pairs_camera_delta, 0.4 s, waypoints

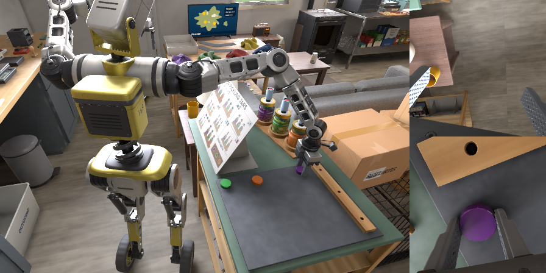R 408 137 1003, -1 79 62, 10 61 -78, 41. L -305 -437 1154, -1 78 62, -99 -7 8, 110. Base. Camera 1530, 1 -78 -62

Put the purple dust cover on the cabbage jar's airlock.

R: position x=-3 y=-15 z=-6 grip=-40 | base forward=+0 left=+0 turn_left=+0.0
